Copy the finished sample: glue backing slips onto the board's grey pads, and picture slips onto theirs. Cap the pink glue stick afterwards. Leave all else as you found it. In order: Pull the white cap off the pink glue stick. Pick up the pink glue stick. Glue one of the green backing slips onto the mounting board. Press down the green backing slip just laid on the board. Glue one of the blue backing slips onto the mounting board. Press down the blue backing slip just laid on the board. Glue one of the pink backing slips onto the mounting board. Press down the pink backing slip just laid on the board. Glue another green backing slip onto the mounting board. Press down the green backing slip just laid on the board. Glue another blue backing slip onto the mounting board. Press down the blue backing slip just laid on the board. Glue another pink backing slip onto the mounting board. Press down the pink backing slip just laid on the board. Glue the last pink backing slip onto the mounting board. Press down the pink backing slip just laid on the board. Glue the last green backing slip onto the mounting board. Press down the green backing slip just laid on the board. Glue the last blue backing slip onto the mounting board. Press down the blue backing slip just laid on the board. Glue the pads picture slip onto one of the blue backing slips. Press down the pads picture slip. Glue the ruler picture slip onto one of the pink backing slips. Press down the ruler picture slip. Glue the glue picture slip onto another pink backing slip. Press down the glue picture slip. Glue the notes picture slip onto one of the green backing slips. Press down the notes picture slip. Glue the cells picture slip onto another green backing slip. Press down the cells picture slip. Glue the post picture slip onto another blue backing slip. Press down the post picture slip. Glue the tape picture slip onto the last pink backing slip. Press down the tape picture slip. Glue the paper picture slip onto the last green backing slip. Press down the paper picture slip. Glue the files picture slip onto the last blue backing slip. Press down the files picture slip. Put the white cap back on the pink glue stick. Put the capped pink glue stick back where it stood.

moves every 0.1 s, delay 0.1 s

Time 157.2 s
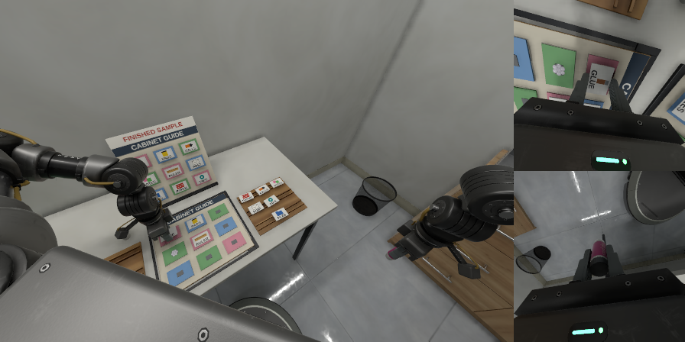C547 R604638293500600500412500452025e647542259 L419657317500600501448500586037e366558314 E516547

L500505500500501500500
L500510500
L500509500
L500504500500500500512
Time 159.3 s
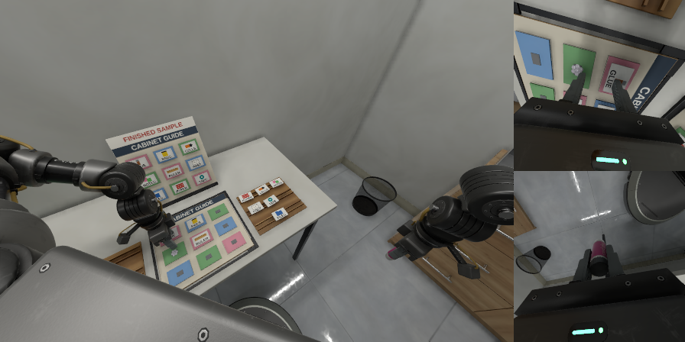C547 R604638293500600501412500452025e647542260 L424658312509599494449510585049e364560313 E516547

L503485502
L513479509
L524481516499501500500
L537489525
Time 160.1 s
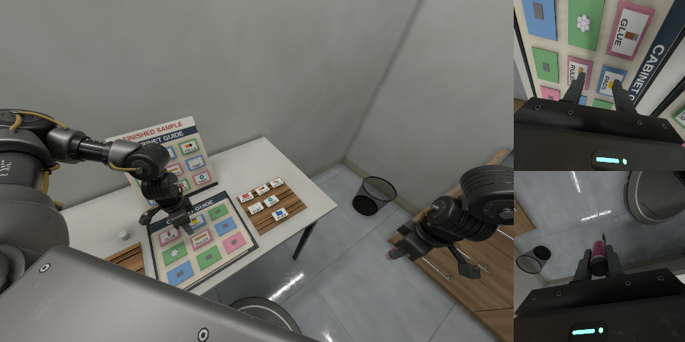C547 R604638293500600500412500452025e647542259 L441651323509599493450511586049e380556328 E516547

L549500534502501501500
L549500533502501501500
L549500533501501501500
L550500534501501501500
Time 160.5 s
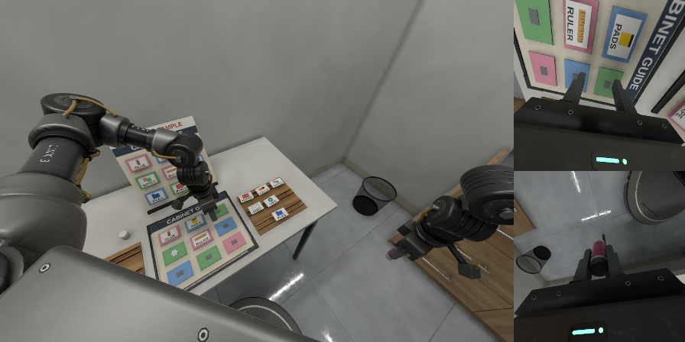C547 R604638293500600500412500452025e647542260 L460651335507600494451509587049e400554341 E516547

L549500534501501501500
L550499534502501501500e554497514
L550499534e555497511
L550499534502501501500
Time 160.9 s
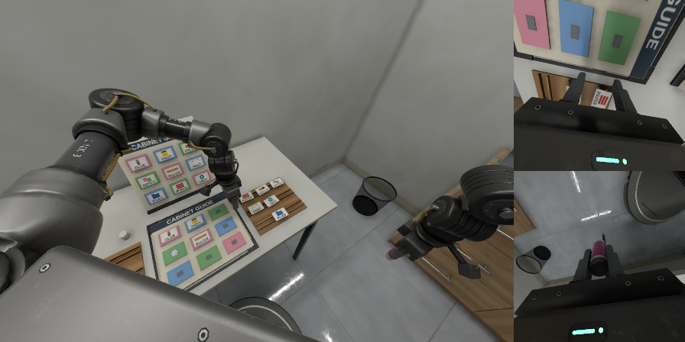C547 R604638293500600500412500452025e647542259 L478651348506600495452507587049e421554347 E516547

L549500533501500502500
L549501534501501502500
L549500534502501501500
L550500534502501501500
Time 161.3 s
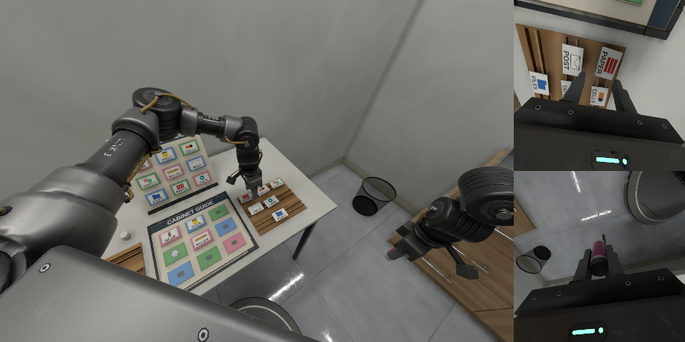C547 R604639293500600500412500452025e647542260 L497652360503600496453505588049e442555348 E516547

L549500533
L546502532501501501500
L541505529502501501500
L529511520
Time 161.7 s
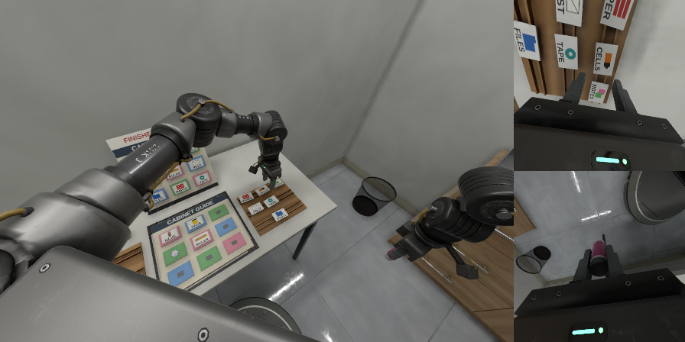C547 R604639293500600500412500452025e647542260 L516652373502600496454504588049e467558344 E516547

L516515511e535519484
L505513506e516512492
hold
hold
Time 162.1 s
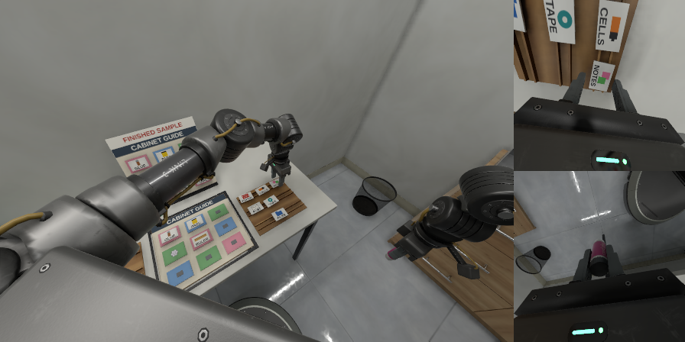C547 R604638293500600500412500452025e647542260 L524655378501600498454502589049e483563337 E516547

L500500500
hold
hold
hold
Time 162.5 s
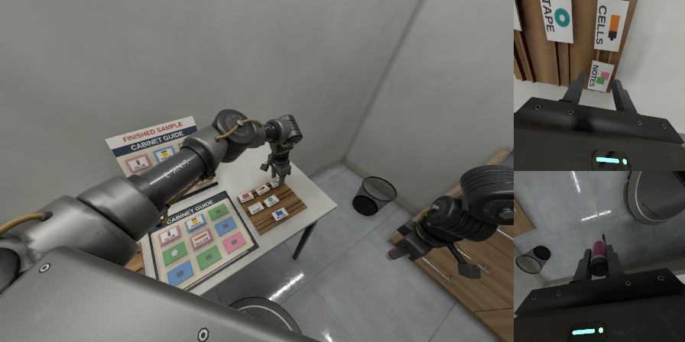C547 R604638293500600500412500452025e647542259 L524656378501600498454502589049e483563337 E516547

L499505500501499501500
L498509500502499501500
L499509499
hold
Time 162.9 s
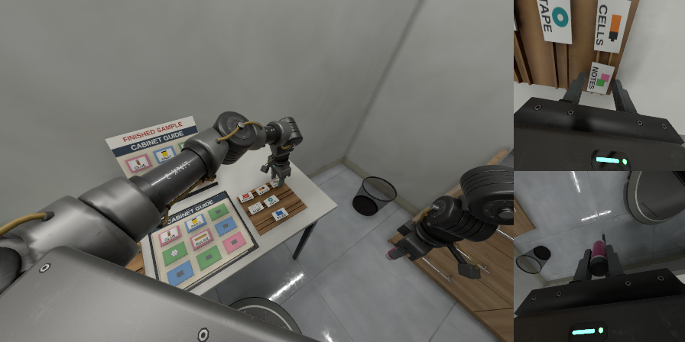C547 R604638293500600500412500452025e647542259 L524658378500600500453500588049e484565336 E516547

hold
hold
L500500500500500500484
hold
L500500500
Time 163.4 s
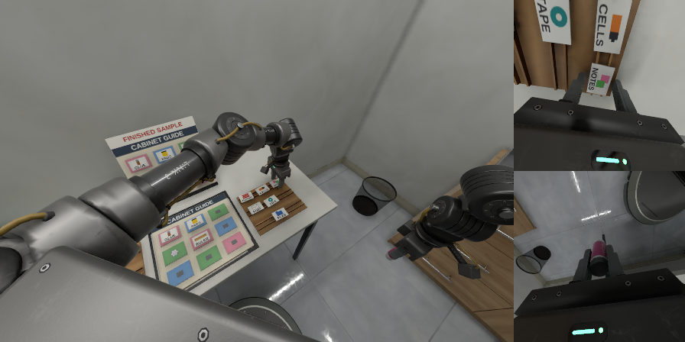C547 R604638293500600500412500452025e647542259 L524658378500600500453500588044e483565336 E516547

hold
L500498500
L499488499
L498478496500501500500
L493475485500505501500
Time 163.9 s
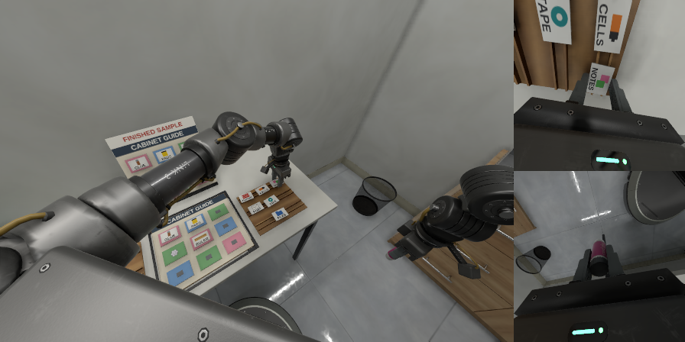C547 R604638293500600500412500452025e647542259 L524657378500600500453500588037e483564337 E516547

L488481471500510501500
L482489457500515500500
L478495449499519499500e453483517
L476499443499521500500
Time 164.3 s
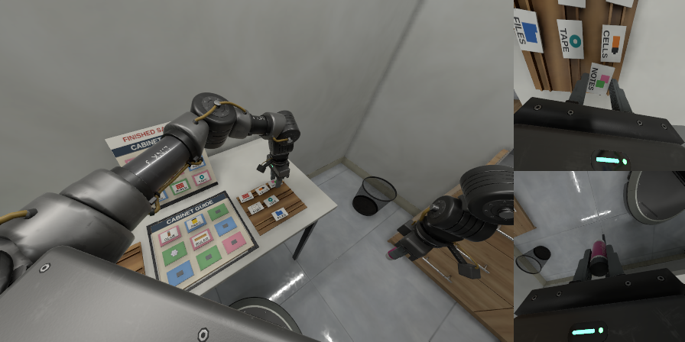C547 R604638293500600500412500452025e647542259 L520650369500600501463499593038e470555343 E516547

L476500442499521501500
L476500441499521501500
L476500443499521500500
L476500444499520500500e486495502
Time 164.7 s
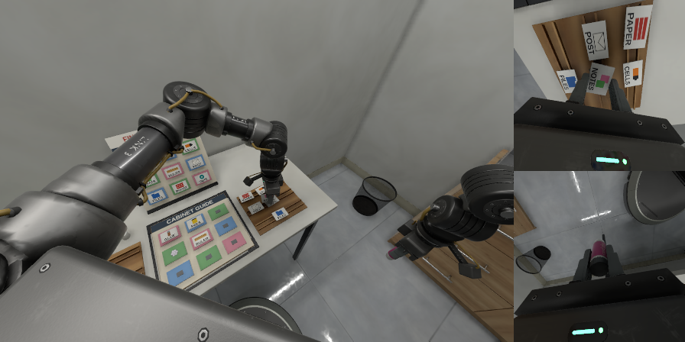C547 R604637293500600500412500452025e647541259 L511649348500600501489499599037e458551347 E516547

L478501448499518500500
L482500457499515501500
L487501469499511501500
L493500483499506501500
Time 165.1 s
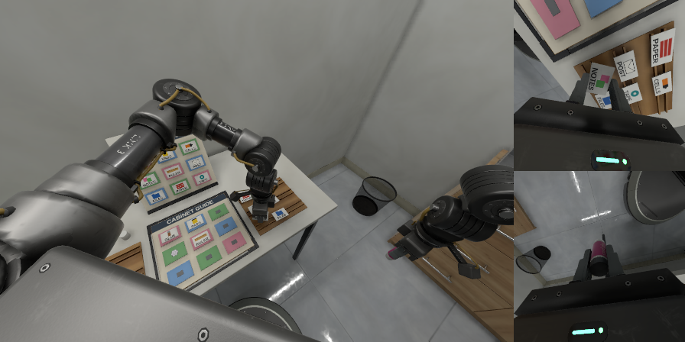C547 R604638293500600500412500452025e647542260 L503649329500600501513499599037e453551347 E516547

L497501493
hold
hold
hold
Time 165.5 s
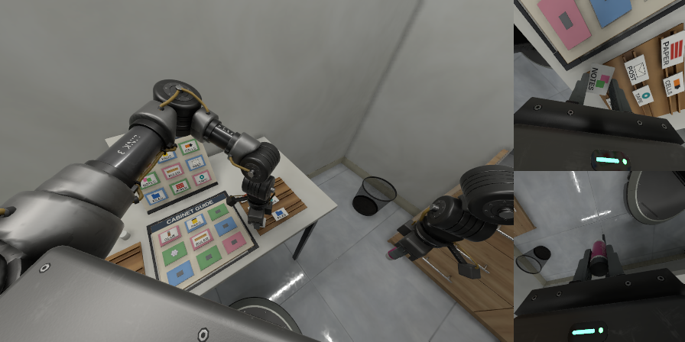C547 R604638293500600500412500452025e647542259 L501649325499600500518500598037e453551347 E516547

B500500503
B500500511
B500500524
R499499501 B500500538
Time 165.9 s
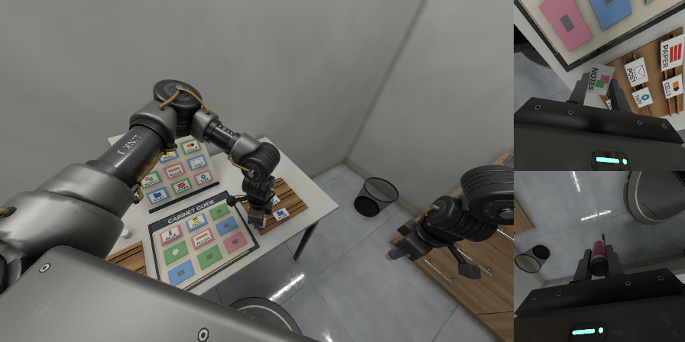C547 R604638293500600501412500452025e647542258 L501649325499600500518500598037e454551348 E516547

L498500501 B500500549
R498499502 B500500559
B500500567
B500500575
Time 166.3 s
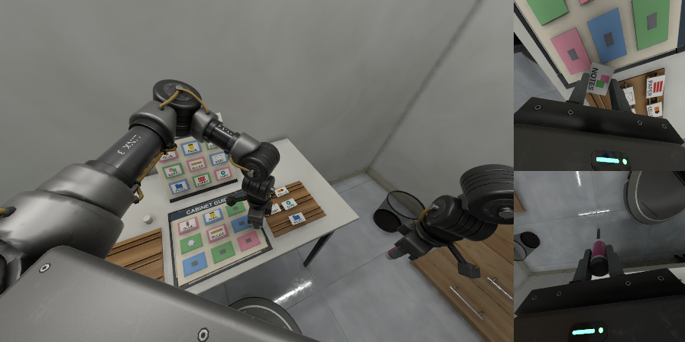C547 R604638293500600500412500452025e648542256 L501649325499600500518500598037e456551348 E516547

L499500500 B500500579
B500500581
B500500581
R499500500 B500500579
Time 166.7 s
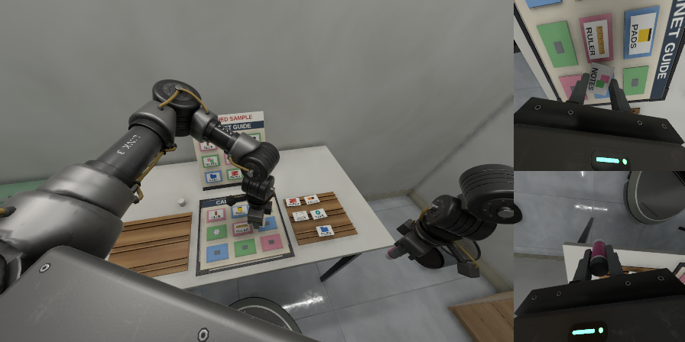C547 R604638293500600500412500452025e648541255 L501649325499600500518500598037e457551348 E516547

B500500575
B500500569
R500499499 B500500560
B500500551
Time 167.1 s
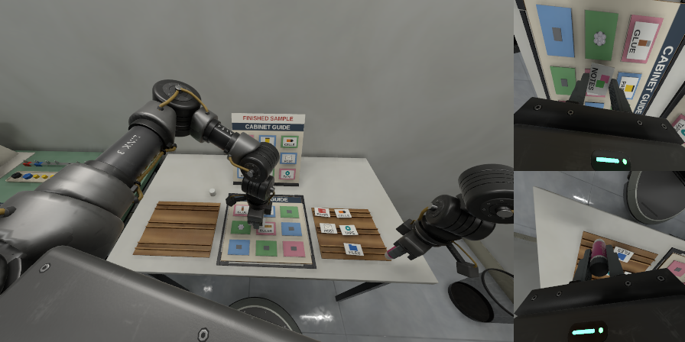C547 R604638293500600500412500452025e648542256 L501649325500600500518500598037e456551348 E516547

B500500538
R501500499 L501499499 B500500526
B500500513
R502500498 L502499499
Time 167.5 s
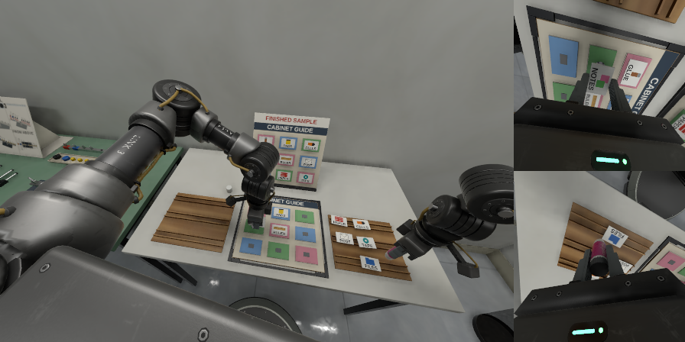C547 R604637293500600500412500452025e647542259 L501649325500600500518500598037e454551347 E516547

hold
hold
hold
hold
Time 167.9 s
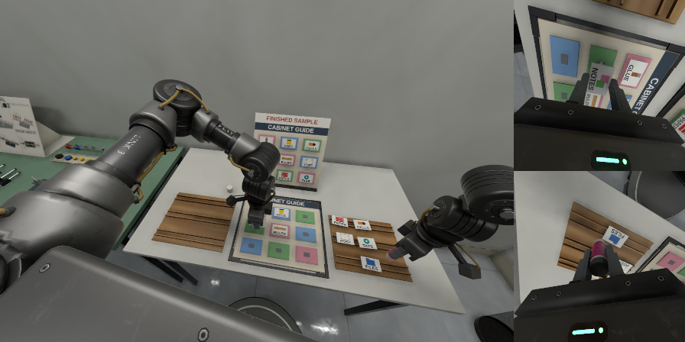C547 R604638293500600500412500452025e647542259 L501649325499600500518500598037e453551347 E516547

L497508500
L495515500500499500500
L494520500
L494517501500499499500
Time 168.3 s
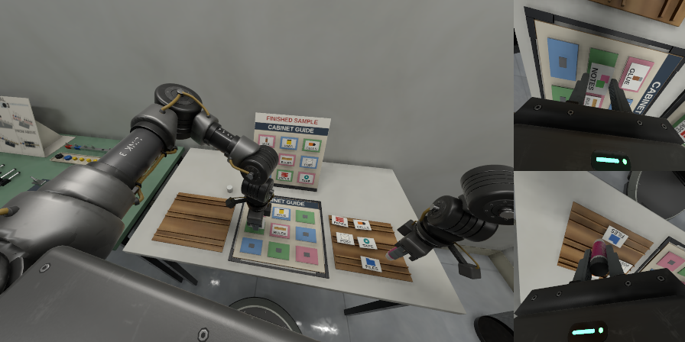C547 R604638293500600500412500452025e647542259 L500653325499600500517500598037e453553347 E516547

L496511501
L498504500
hold
hold
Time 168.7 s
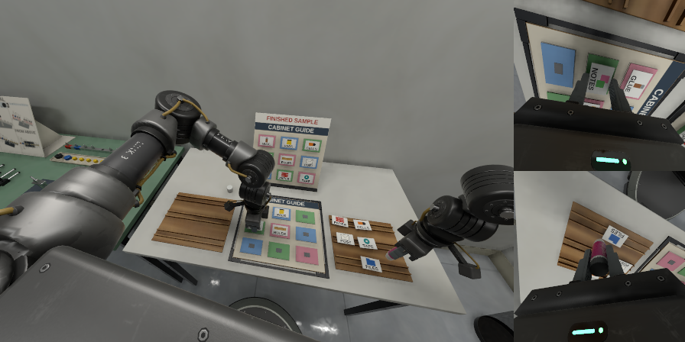C547 R604637293500600500412500452025e647542259 L499656325500600500517500599037e451557347 E516547

hold
L499505500
L498510499
L498510499500499500500
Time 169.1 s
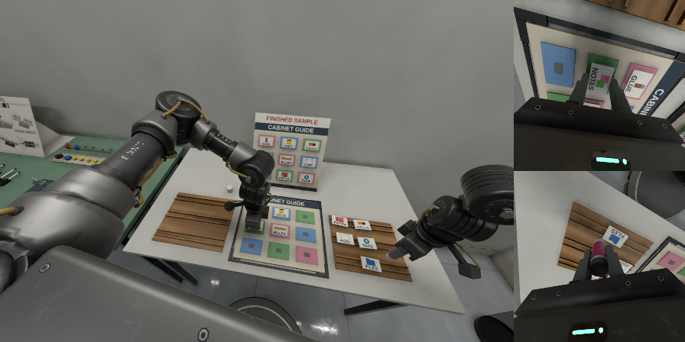C547 R604638293500600500412500452025e647542259 L499657325500600500517500599037e451557348 E516547

L500504500500499500512
L500501500
hold
hold
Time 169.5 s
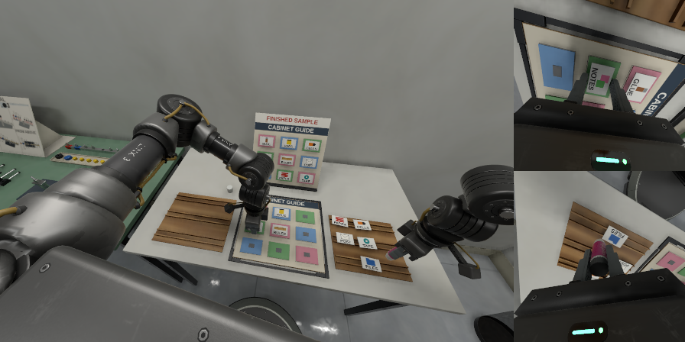C547 R604637293500600500412500452025e647542259 L499659325500600500516500599048e451559348 E516547

L500499500
L500494498
L500488495498500499500
L500488486494500498500
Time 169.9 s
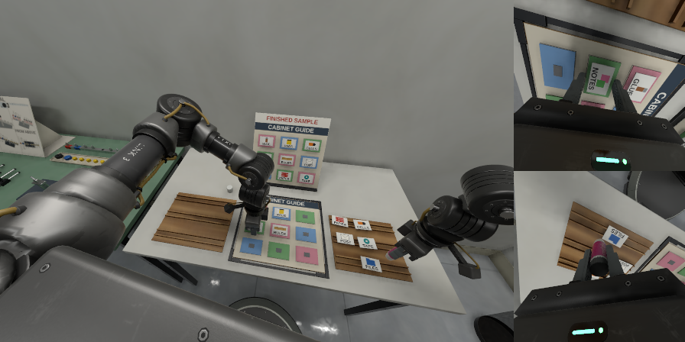C547 R604637293500600500412500452025e647542259 L499658324500600500516500599049e451559347 E516547

L500492478490500497500
L500498479490500498500
L500502487
L500509495497500500500
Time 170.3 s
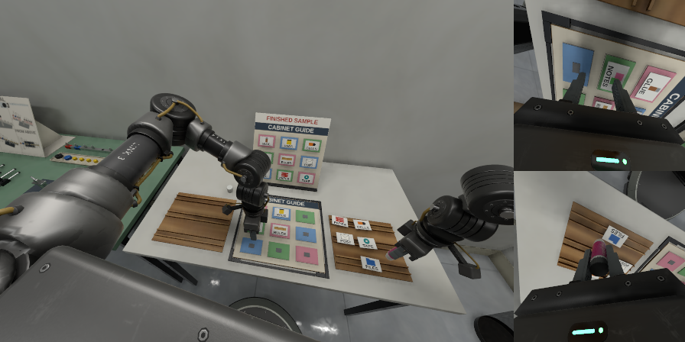C547 R604637293500600500412500452025e647542259 L499656318503599489516511598049e448559348 E516547

L500513498
L499511499e499505500
hold
hold
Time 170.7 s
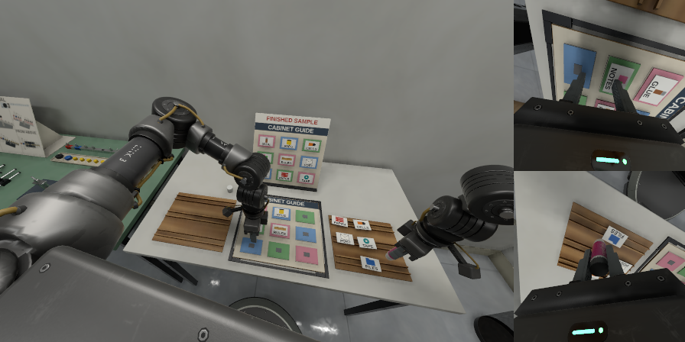C547 R604638293500600501412500452025e647542260 L499658318503599489516511598049e448561348 E516547

hold
hold
R491500507 L499495500
R481500515 L498484501
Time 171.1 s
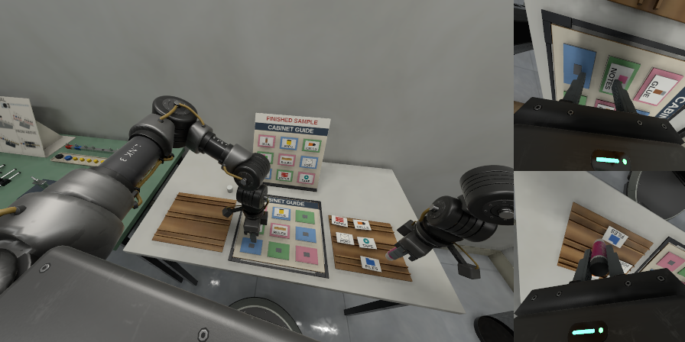C547 R604638293500600501412500452025e647542260 L499658318503599489516510598049e448560348 E516547

R469500525 L490473505
R460500530 L479472511500499500500
R455500533 L464479517502497501500
R453500534e460498546 L452489523503496501500
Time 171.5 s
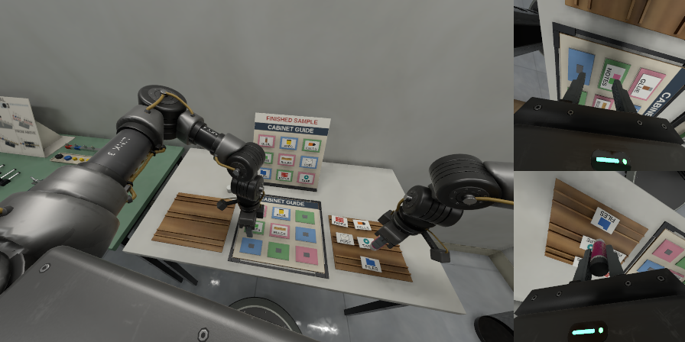C547 R592638302500600500412500452025e640542271 L494649320503599488516511598049e443554348 E516547

R453500535 L446495526503496501500e443487496
R453500535 L444496528503496501500
R453500535 L444496527503496502500
R454501535 L444496526504495502500
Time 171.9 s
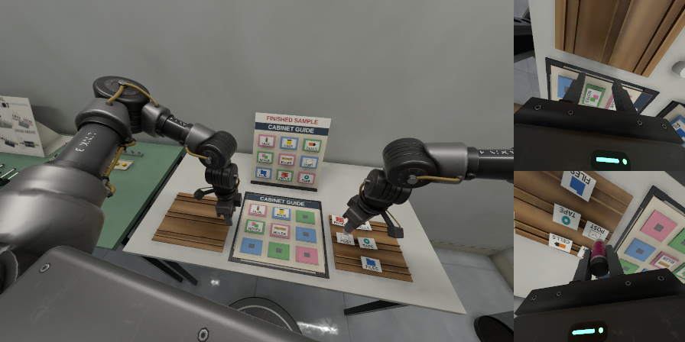C547 R575638315500600500412500452025e625541287 L474646329502600493510507599049e424549347 E516547

R454500535 L447496526504495502500
R454501535 L449496525504496502500
R457505532500500500500e454504524 L458498520502497501500
R464509527 L470499514502498501500
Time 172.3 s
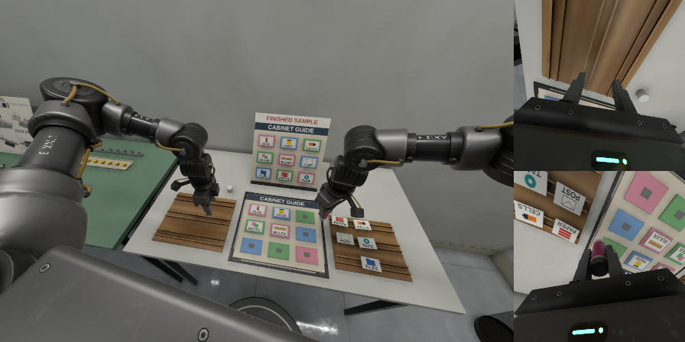C547 R558638328500600500412500452025e608543300 L455645339500600497504503600049e403547341 E516547

R476515518 L485499508e488496494
R488517509
R497514503 L501499500
hold
